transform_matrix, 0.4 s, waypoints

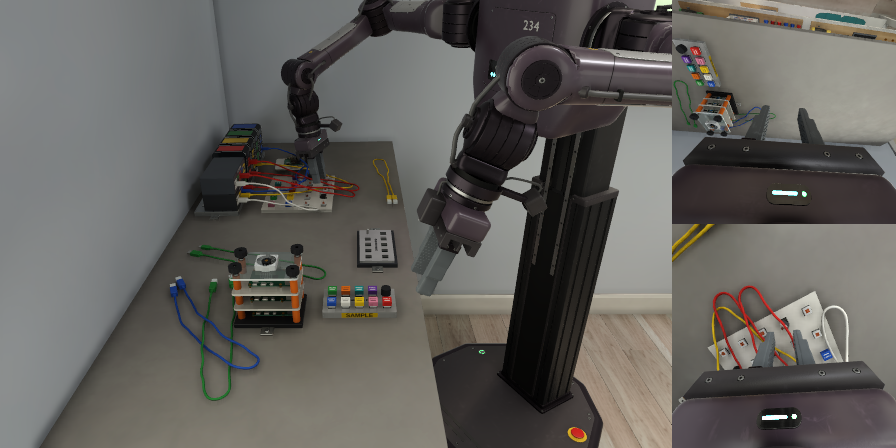R 348 -462 74, -11 13 -99, 79 62 0, 26. L 555 293 249, 34 -17 -93, 47 88 1, 40. Base. Camera 922 760 640, -40 -79 -47, -88 47 -3
right matrix: -0.605 0.788 -0.109 0.348 0.777 0.615 0.132 -0.462 0.172 -0.005 -0.985 0.074; gripper: 0.026
left matrix: -0.816 0.471 0.335 0.555 0.439 0.882 -0.172 0.293 -0.377 0.007 -0.926 0.249; gripper: 0.040
base: 0.000 0.000 0.000

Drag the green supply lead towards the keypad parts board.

right matrix: -0.714 0.697 -0.058 0.328 0.695 0.717 0.061 -0.455 0.084 0.003 -0.996 0.069; gripper: 0.020
left matrix: -0.816 0.471 0.335 0.556 0.438 0.882 -0.173 0.293 -0.377 0.005 -0.926 0.249
